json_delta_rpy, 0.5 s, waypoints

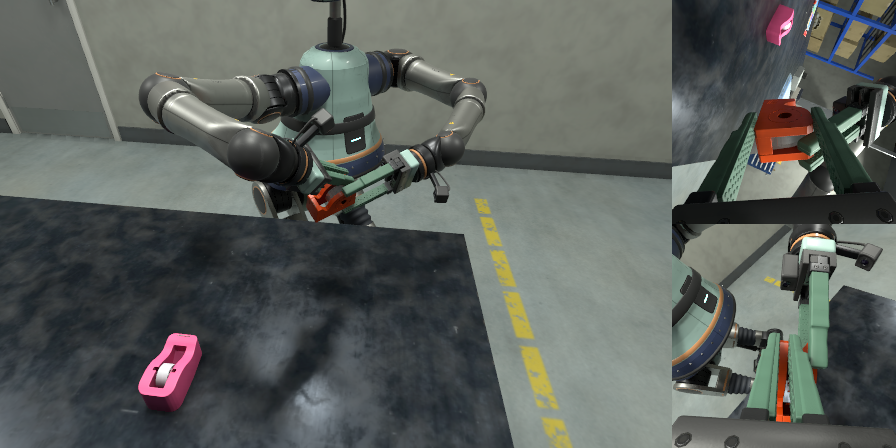R 423 -278 194, -17 84 -52, 91 -7 -40, 8. L 441 -281 157, -17 -96 -23, 38 -27 88, 56. Camera 890 -677 554, -62 50 -61, 62 78 2

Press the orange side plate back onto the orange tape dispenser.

{"right": {"position": {"x": -2.6, "y": -0.6, "z": 1.0}, "rotation": {"roll": -0.1, "pitch": 0.1, "yaw": 0.1}, "grip": 0.00}, "left": {"position": {"x": 0.1, "y": 0.9, "z": 0.3}, "rotation": {"roll": 0.1, "pitch": -0.2, "yaw": -0.2}, "grip": 0.89}}
